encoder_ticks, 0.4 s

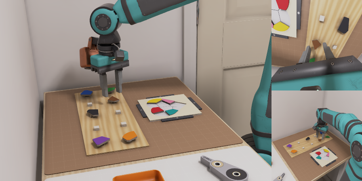R joints 43 -12 122 0 71 42, 392 -307 45, 0 0 -100, 100 8 0, 42. Camera 895 640 457, -49 -79 -36, -84 54 -5
2536,1907,3432,2051,2851,2529,42

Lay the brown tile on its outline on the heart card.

2535,1908,3430,2051,2849,2533,42
